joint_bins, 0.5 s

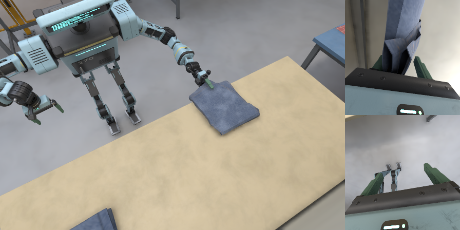R joints -28 107 74 124 107 -93 50, 401 -329 174, 0 6 -100, 2 -100 -6, 110. L joints 25 53 -1 90 -105 -1 -111, 592 540 8, 99 0 -10, 10 2 99, 65. Torso joints 354. Base. Camera 1186 -43 1058, -46 24 -86, 50 86 -3

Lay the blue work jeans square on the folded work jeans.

128 128 128 128 128 128 128 255 127 122 138 131 125 138 126 111 128 128 128 128
